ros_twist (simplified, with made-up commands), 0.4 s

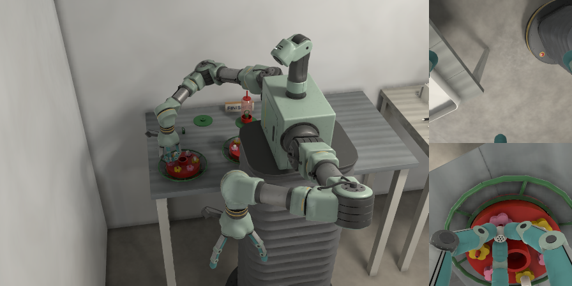R 452 -321 69, 0 -1 -100, -80 -61 1, 10, tips 0 -13 146, 12 6 146, -11 6 146. L 304 422 317, 0 0 -100, 0 -100 0, 142, tips 0 82 147, 71 -41 147, -71 -41 147. Base. Camera 474 1263 1352, -11 -79 -61, -99 15 -2

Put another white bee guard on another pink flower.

right_twist: {linear: {x: 0.000, y: -0.001, z: -0.016}, angular: {x: 0.00, y: 0.00, z: 0.00}}
right_gripper: {position: 0.000}
right_thumb: {thumb_x: 0.000, thumb_y: 0.000, thumb_z: 0.000}
right_index: {index_x: 0.000, index_y: 0.000, index_z: 0.000}
right_middle: {middle_x: -0.002, middle_y: 0.002, middle_z: 0.000}
left_twist: {linear: {x: 0.000, y: 0.000, z: 0.000}, angular: {x: 0.00, y: 0.00, z: 0.00}}
left_gripper: {position: 0.142}
left_thumb: {thumb_x: 0.000, thumb_y: 0.000, thumb_z: 0.000}
left_index: {index_x: 0.000, index_y: 0.000, index_z: 0.000}
left_middle: {middle_x: 0.000, middle_y: 0.000, middle_z: 0.000}
cmd_vel: {linear: {x: 0.000, y: 0.000}, angular: {z: 0.000}}
